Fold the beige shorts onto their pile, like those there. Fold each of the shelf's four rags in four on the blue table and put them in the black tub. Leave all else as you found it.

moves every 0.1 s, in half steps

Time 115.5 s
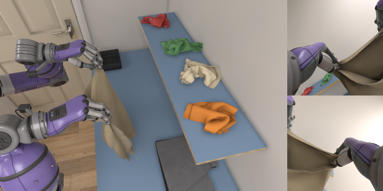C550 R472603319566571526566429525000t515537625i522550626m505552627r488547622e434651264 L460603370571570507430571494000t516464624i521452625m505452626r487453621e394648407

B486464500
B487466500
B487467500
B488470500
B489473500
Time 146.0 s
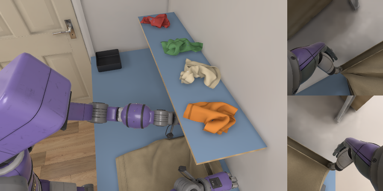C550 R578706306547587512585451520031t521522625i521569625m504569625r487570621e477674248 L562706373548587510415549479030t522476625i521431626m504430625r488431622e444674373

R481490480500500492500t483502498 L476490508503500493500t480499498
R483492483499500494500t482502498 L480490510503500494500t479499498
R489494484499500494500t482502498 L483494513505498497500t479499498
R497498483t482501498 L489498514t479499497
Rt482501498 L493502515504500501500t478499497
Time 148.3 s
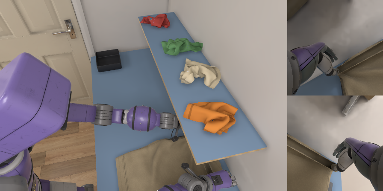C550 R581715309538592510590461521030t510524624i521569625m504569625r488570621e480669256 L566714370538592508411539478031t510476624i521431626m504431625r488431622e452670367

R515520497497498507500t496499500 L512520510500500508500t494501499
R511516496497498506500t497500500 L509516508501500506500t495500499
R507510495497500504500 L503508507501500504500t495500500
Rt497500499 L499504506t496499500
Rt498500499
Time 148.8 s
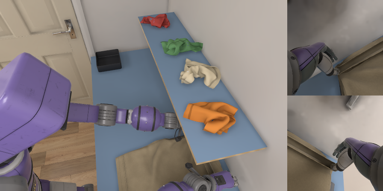C550 R583718310533594508591466521030t512524624i521569625m504569625r488570621e483664261 L568718371534594508409535478031t512476625i521431626m504431625r488431622e456666364

Lt496499500
Rt498500500 Lt496500499
R500500498t498500500 L501500504t497500499
R501500504 L504500499
R502498511 L505498493t497500500
R501494514t498501500 L508494491t498499500
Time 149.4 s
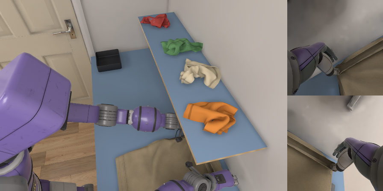C550 R583718311533594508591466522030t512524624i521569625m504569625r488570621e483663263 L569718370534594508409534478031t511477624i521431626m504431625r488431622e457666363

R502490513 L508488491
R502482511501500496500t501501500 L506482491501502496500t501499500
R500480508t503500500 L503480493t502499500
R499482504501498496500 L501482496500500498500t503500500
R500484502t503500500 L502484498500500498500t503500500
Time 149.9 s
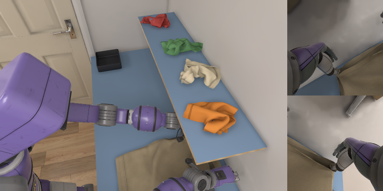C550 R584713313536593509590463522030t514524624i521569625m504569625r488570621e483664263 L570713368536593508409537478030t513476624i521431626m504431625r488431622e457665363

R500488500 L500488500500500498500
hold
L500498500
R500500500
hold
Rt500501500
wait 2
R496498501t500501500 L498498500
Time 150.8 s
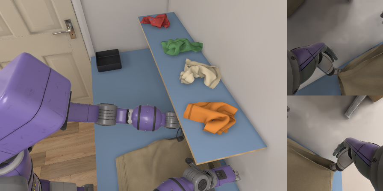C550 R584712313536593509590463522030t516524624i521569625m504569625r488570621e483664262 L570711368536593508410537479030t515476624i521431626m504431625r488431622e457666364

R493494503 L498494500500500502500
R491490504500500502500 L496490499499500504500
R489488506499500504500t499501500 L496484497499500504500
R487486506t499500500 L494484497
R487484504500500502500 L492482499
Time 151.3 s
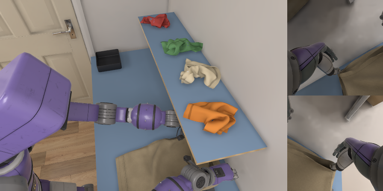C550 R581709315534594508591465522029t515525624i521569625m504569625r488570621e482666260 L569708368534594508409535478030t515476624i521431626m504431625r488431622e456666366

R487482504 L490482498
R487480504500500498500 L492482499500500498500
R489482502e499506484 L494486499501500496500
R492484499500500498500e501504484 L494486499
R494486499500500498500e498504489 L494488499
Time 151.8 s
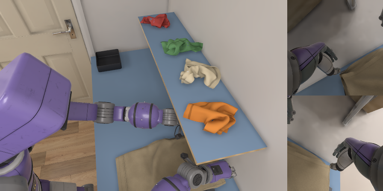C550 R578704315535593508590464522029t515525624i521569625m504569625r488570621e482668256 L567704367536593508410537478030t515476624i521431626m504431625r488431622e453668368

R496488501e497502493 L496492499500500498500
L498498500
hold
hold
R480500496t500497500i500503500m500503500r500502500 L483500495t500503500i500497500m500497500r500497500
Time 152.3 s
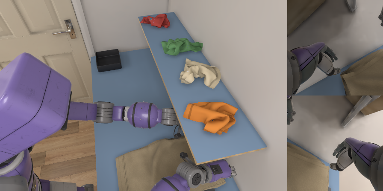C550 R577703315536593509590463522029t515525624i521569625m504569625r487570621e482668255 L566703367537593509410538479030t515476624i521431626m504430625r488430622e453668369

R458500494500498500500t500491500i500509500m500509500r500508500 L461500491500502502500t500509500i500491500m500492500r500491500e467520526
R439500491500494500500t500486500i500514500m500514500r500513500 L437500486500504502500t500514500i500486500m500486500r500487500e448528537
R425500490500492502500t500488500i500512500m500512500r500512500 L424500484500506502500t500512500r500488500
R412504490500492502500 L414502482500508502500m500493500
R406504489500492502500 L406504478500508502500
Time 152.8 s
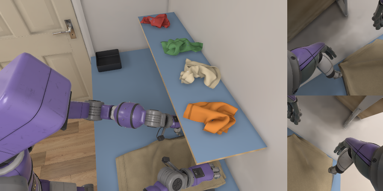C550 R557703312535593510589463527058t515510624i521584625m504584625r487584621e473678244 L547703363536593507409537483059t515490624i521416626m504416625r488416622e438676378

R401504486499492504500e458530443 L400504477499508504500i500499500
R399504485499492504500e459524446 L400504477499508504500
R401506488499492504500 L405506476499506504500
R401508488499490506500 L403508474499508504500
R403510486497490507500 L405506474499510508500e433498530
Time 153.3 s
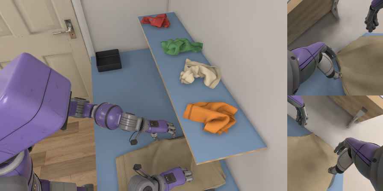C550 R530704309531594513588467535059t515510624i521584625m504584625r487585621e461685230 L520704356534594504407534490060t515491624i521416626m504416625r488415622e417681386

R405512486494492509500 L407510475500510510500e439492531
R407514487494492509500 L407514473500510512500e442490526
R405516486496492511500 L407518473500510512500e441490522
R403520486496492511500 L407520473500510512500e441488522
R407524487494492509500 L409522473500510512500
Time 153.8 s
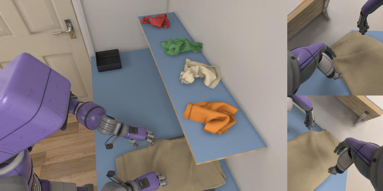C550 R503709305522597511587475542059t515510624i521584625m504584625r487585621e449688221 L494708349525597501403525499060t515491624i521416626m504416625r488415622e400679392

R407526487494490509500 L407526475500510512500
R411526487496492509500e460502472 L413528476500510510500
R413526488496492509500e462500473 L417528474498510510500
R421524489496492509500e462500477 L423526475498510510500
R439520491497494507500e468500484 L441520481500508508500
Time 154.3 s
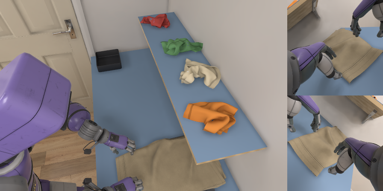C550 R480715301514599508585484550059t515510624i521584625m504584625r487585621e437689213 L471715342516599499402516507060t515491624i521416626m504416625r488415622e385674396

R456516494497496506500e478500490 L457516488501504506500
R476510496e489500494 L477510494
Re496500497
R500500500
hold
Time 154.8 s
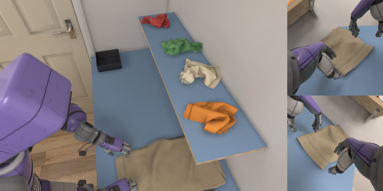C550 R475717301512599507585486551059t515510624i521584625m504584625r487585621e434689212 L467717341514599499401514508060t515491624i521416626m504416625r488415622e381673396

L500502500t500497500i500502500m500503500r500502500
L498506498t500495500i500504500m500505500r500505500
L497514495500500502500i500504500
L495520493499498504500t501491500i500505500m500502500
L495526493499496504500t500499500i500502500
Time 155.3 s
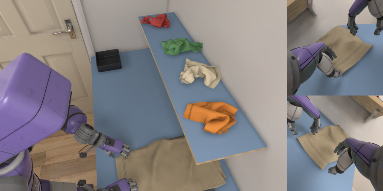C550 R475717301512599507585486551059t515510624i521584625m504584625r487585621e434689212 L466720340512599499401512507048t515483624i521421626m504420625r488420622e381674395

L497532493502496502500
L499534496502496502500i500499500
L498532498500498502500
L498530500
L500524500
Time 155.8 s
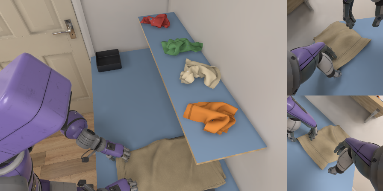C550 R475717301512599507585486551059t515510624i521584625m504584625r487585621e434689212 L466729339511599499401511505050t515486624i521421626m504420625r488420622e380678391

L500518500
hold
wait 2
L502506500t500497500i500503500m500503500r500503500
Lt500495500i500505500m500505500r500505500
L504506501i500505500m500505500r500505500
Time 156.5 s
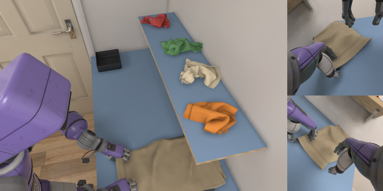C550 R475717301512599508585486551059t515510624i521584625m504584625r487585621e434689212 L466730339510599499401510505048t514486624i521423626m504423625r488422622e380678390

L504506501500500502500i500506500m500505500r500505500
L504506501t501495500i500506500m500505500r500506500
Li500506500m500505500r500506500
L502506500t500495500i500507500m500505500r500506500
Li500507499m500505500r500506500
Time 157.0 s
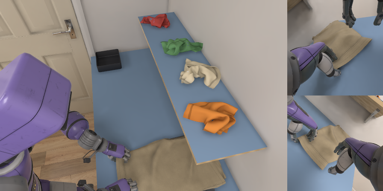C550 R475717301512599507585486551059t515510624i521584625m504584625r487585621e434689212 L467730339510600499401510505037t515482624i521430626m504430625r488430622e381679390

L500506500502500502500t500495500i500508499m500505500r500506500
L500506502t500495500i500507499m500505500r500506499
L502506500t500495500m500505500r500506499
Lt500495500i500506500m500505500r500506500
L500506502499500504500t500495500m500505500r500505500
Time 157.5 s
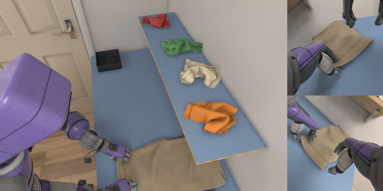C550 R475717301512599507585486551059t515510624i521584625m504584625r487585621e434689212 L468730339510600500401510506024t515476625i521436626m504436625r488439622e382679390

Lt500494500i500506500m500505500r500505500
L500508500t500494500i500508499m500506500r500506500
Lt500494500i500508499m500506500r500506500
L498510500501500504500t500494499i500508499m500506499r500506499
Lt499493499i500502499m500506499r500507499
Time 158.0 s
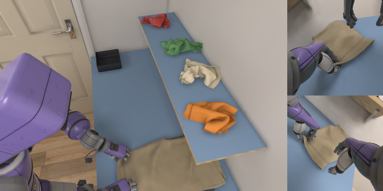C550 R475717301512599508585486551059t515510624i521584625m504584625r487585621e434689212 L469730339509600499401509506012t516469625i522443626m504442626r488446622e383680390

L496510501t499493499m500506499r500506499
Lt499494500m500506500r500506499
Lt499494500m500500499
Lt499494499m500499499
Lt499492499
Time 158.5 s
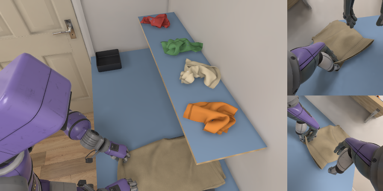C550 R475717301512599508585486551059t515510624i521584625m504584625r487585621e434689212 L469730339508600500401508506006t516464625i521443625m504444625r487451622e383680390

Lt499492499
Lt499494499
Lt500483493i499509497m501505498r501498500
L498508502t502469485i499517493m501509496
R494504501501500496500 L498504502t504461476i498523489m501513494
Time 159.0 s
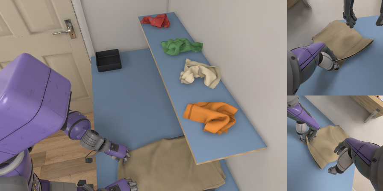C550 R475717301512599508585486551059t515510624i521584625m504584625r487585621e434689212 L469730338508600499401508506001t517458624i521443625m504443625r488450622e383680390

R488506500503500493500 L496498501500500500500t504462477
R484508501506500489500 L496490501t503463478e500492508
R479510504508500487500 L496482501500500498500e500492508
R476514508509500485500 L498476500e499492508
R476514510511500484500 L498474500499498496500e499494508
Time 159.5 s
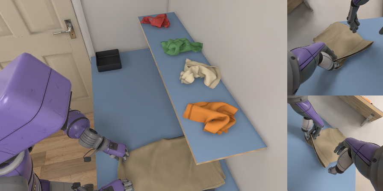C550 R471719302522597513583474550059t515510624i521584625m504584625r487585621e427689209 L468726339510600500401510506000t518457624i523443625m504444625r488449622e383678391

R477514514512500482500 L500470500e499494508
R480514519509500483500 L500472500500500498500
R482512521509500485500 L500474500
R482514521509500485500 L500478502500500498500
R486512520508500487500 L502480502
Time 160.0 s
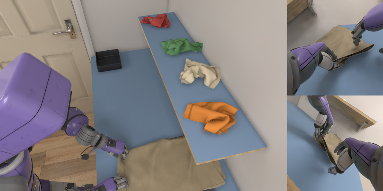C550 R466723307537590522578457547059t515510624i521584625m504584625r487585621e417690210 L468719339512599499401512505000t518457624i523443625m504444625r488449622e383677393

R488510518506500489500 L502482500498500498500
R491508517505500493500 L500486500
R493504513505500495500 L498490500500500498500
R497502507
R498500502500500498500
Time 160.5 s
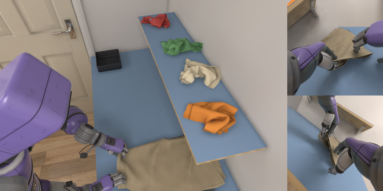C550 R464724311542587526574450544059t515510624i521584625m504584625r487585621e413691212 L469716339514599499401514505000t518457624i523443625m504445625r488449622e383676393

L500500500
hold
hold
Ri500499500m500499500r500499500
R501500506t500495500i500505500m500505500r500505500
R502498513t500490500i500510500m500510500r500510500
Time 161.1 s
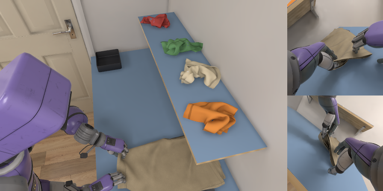C550 R464724312543587526574450545064t515507625i521586625m504587625r487587621e413691213 L469716339514599499401514505000t518457624i523443625m504445625r488449622e383676393

R503494519
R502492523e508510520
R503492527
R507492528500500498500
R511492528
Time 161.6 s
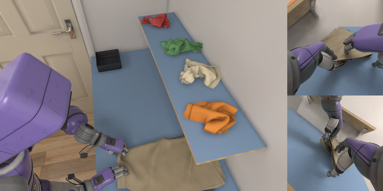C550 R466722319544586526574449544079t515500624i521594625m504594625r487594621e414694219 L469716339514599499401514505000t518457624i523443625m504445625r488449622e383676393

R515494527
R518496522502500500500
R523494519502500498500
R525496517
R526498513
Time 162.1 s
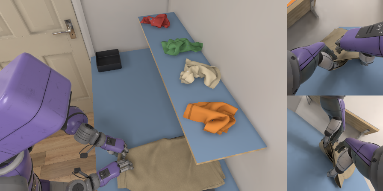C550 R472721324544586527574448544079t515500624i521594625m504594625r487594621e417696225 L469716339514599499401514505000t518457624i523443625m504445625r488449622e383676393

R528498511
R528498511
R531498510e529502509
R531500506
R530500502
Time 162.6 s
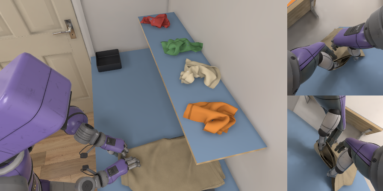C550 R480721327544586527574448544079t515500624i521594625m504594625r487594621e424697229 L469716339514599499401514505000t518457624i523443625m504445625r488449622e383676393

R529500497
R530502493
R532502494
R532502494
R528506491
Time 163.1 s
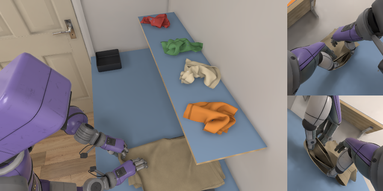C550 R488721325544586527574448544079t515500624i521594625m504594625r487594621e429696228 L469716339514599499401514505000t518457624i523443625m504445625r488449622e383676393

R524510490
R520514493
R511514496t500499500
R505512497
R500508498
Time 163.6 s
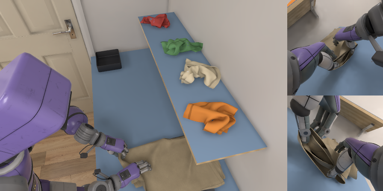C550 R492724324544586527574448544080t515499624i521594625m504594625r487594621e430696227 L469716339514599499401514505000t518457624i523443625m504445625r488449622e383676393

hold
R500502500
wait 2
R504502499
R507502497
R507504497
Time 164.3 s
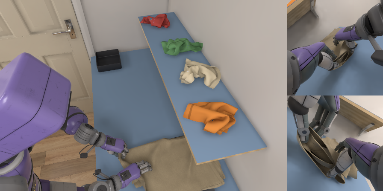C550 R492725323544586527574449544079t516499625i521594625m504594625r487594621e431696227 L469716339514599499401514505000t518457624i523443625m504445625r488449622e383676393

R507506497t499500499
R505506497
hold
Rt498499500
hold
R500504498t497499500
R498504498 L500500500
R495504495t497498500 L500502500
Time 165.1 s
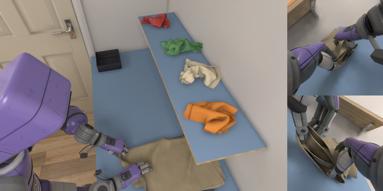C550 R493725323544586527574449544078t516501624i521594625m504594625r487594621e431695227 L469716339514599499401514505000t518457624i523443625m504445625r488449622e383676393

R489504492t496497500e498498489
R485502491 L498502500
R483502491t497495500 L498504500
R481504490 L498504500
R479504490t499495499 L498504500
